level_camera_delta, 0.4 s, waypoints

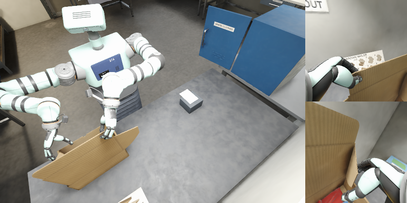R -446 639 235, 35 91 -21, -52 0 -86, 70, tips 12 -1 104, 18 82 105, 4 80 105. L -237 530 254, -56 74 -36, -55 -1 84, 0, tips 13 -36 102, 17 -46 104, 4 -46 104. Base. Camera 925, -6 79 61, 100 7 0

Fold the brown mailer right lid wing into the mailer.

R472499499500493500511t500495500i500505499m500505500 L500500500t503479489i500518491m500507496 B500500500
